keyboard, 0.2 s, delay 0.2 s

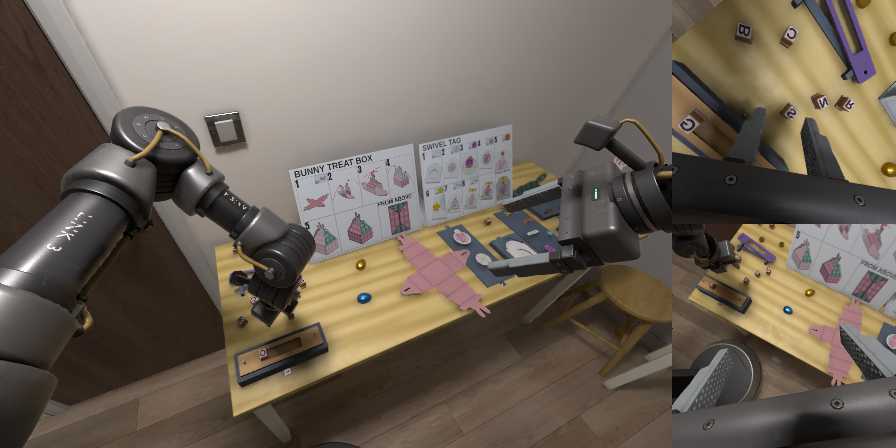R 240 276 259, -47 79 40, 48 -14 86, 110. L -143 609 331, -17 94 30, 53 -17 83, 38. Base. Camera 721, 0 70 71, 100 0 0

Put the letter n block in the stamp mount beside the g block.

L> d5 f2 w15 i1 e8 j2
